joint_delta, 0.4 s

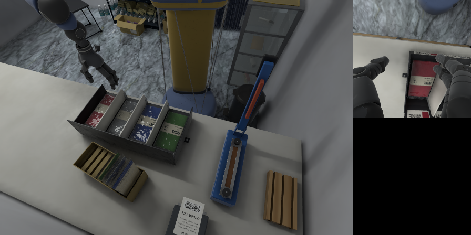R joints 95 74 -119 132 -68 -17 66, 487 -420 109, 6 2 -100, 20 98 3, 113, tips 0 -69 177, 15 67 178, -15 67 179. Torso joints 831. Base. Camera 1087 40 756, -53 -9 -84, -9 100 -5

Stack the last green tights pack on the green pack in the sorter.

R506539543495582508327501t500499500i500500500m500500500 B500500500
